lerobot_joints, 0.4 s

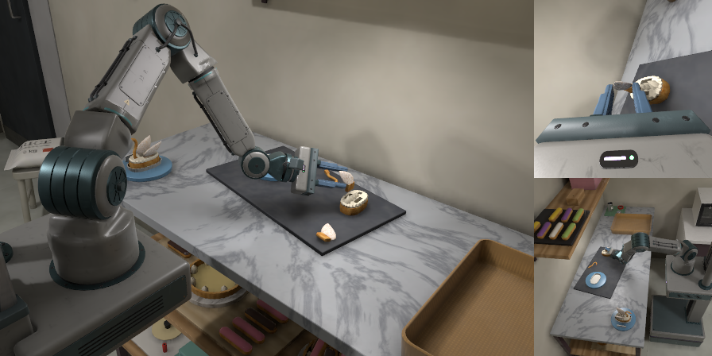R joints -31 57 -38 120 -133 48 -114, 639 -149 921, 72 -66 -22, -55 -34 -76, 30. Torso joints 532. Base. Camera -248 -661 1454, 67 57 -47, 66 -75 2
{"j1.pos": -31.4, "j2.pos": 57.3, "j3.pos": -37.5, "j4.pos": 119.7, "j5.pos": -133.2, "j6.pos": 47.8, "j7.pos": -113.5, "grip.pos": 28, "t1.pos": 531.6, "forward.pos": 0.0, "left.pos": 0.0, "turn_left.pos": 0.0}

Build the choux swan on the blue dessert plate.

{"j1.pos": -31.0, "j2.pos": 59.8, "j3.pos": -36.6, "j4.pos": 118.8, "j5.pos": -132.5, "j6.pos": 48.8, "j7.pos": -112.7, "grip.pos": 27, "t1.pos": 531.6, "forward.pos": -0.1, "left.pos": 0.0, "turn_left.pos": 0.0}
